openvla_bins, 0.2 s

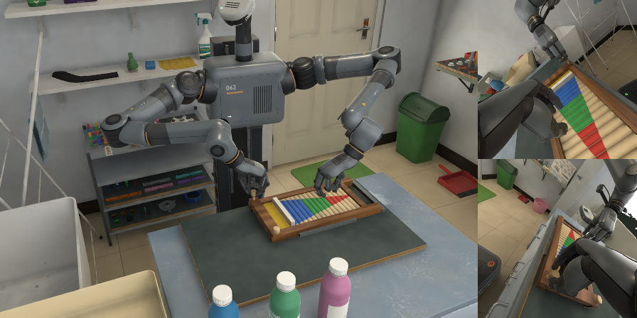R 46 100 1328, 3 86 51, 98 -12 14, 13, tips 17 33 123, 25 63 124, 6 61 124, -13 42 57. L 284 98 1299, 1 86 50, 94 -17 28, 29, tips 17 -24 123, 26 -70 125, 6 -69 125, -13 -40 67. Base. Camera 1748, -2 -86 -52

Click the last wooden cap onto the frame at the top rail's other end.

130 128 133 129 122 124 0 128 128 128 128 128 128 128 128 128 128 128 128 147 120 140 128 125 126 77 128 128 128 128 128 128 128 128 128 128 128 128 128 128 128
